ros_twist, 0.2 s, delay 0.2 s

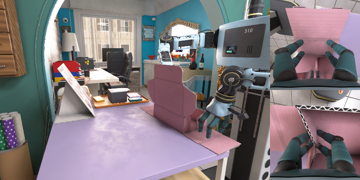R 447 -113 817, 0 0 -100, -20 98 0, 0, tips 18 -4 131, 19 11 131, -19 4 130, -19 -11 130. L 407 145 837, 3 -23 -97, 99 14 0, 59, tips 19 38 131, 19 -37 131, -19 -38 131, -19 38 131. Base. Camera 880 558 1130, -34 -91 -23, -94 35 -1

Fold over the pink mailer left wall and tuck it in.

right_twist: {linear: {x: 0.000, y: 0.000, z: 0.000}, angular: {x: 0.00, y: 0.00, z: 0.00}}
right_gripper: {position: 0.000}
right_thumb: {thumb_x: 0.000, thumb_y: 0.000, thumb_z: 0.000}
right_index: {index_x: 0.000, index_y: 0.000, index_z: 0.000}
right_middle: {middle_x: 0.000, middle_y: 0.000, middle_z: 0.000}
right_ring: {ring_x: 0.000, ring_y: 0.000, ring_z: 0.000}
left_twist: {linear: {x: -0.031, y: 0.089, z: 0.034}, angular: {x: -0.72, y: 0.57, z: 1.42}}
left_gripper: {position: 0.059}
left_thumb: {thumb_x: 0.000, thumb_y: 0.000, thumb_z: 0.000}
left_index: {index_x: 0.000, index_y: 0.000, index_z: 0.000}
left_middle: {middle_x: 0.000, middle_y: 0.000, middle_z: 0.000}
left_ring: {ring_x: 0.000, ring_y: 0.000, ring_z: 0.000}
cmd_vel: {linear: {x: 0.000, y: 0.000}, angular: {z: 0.00}}
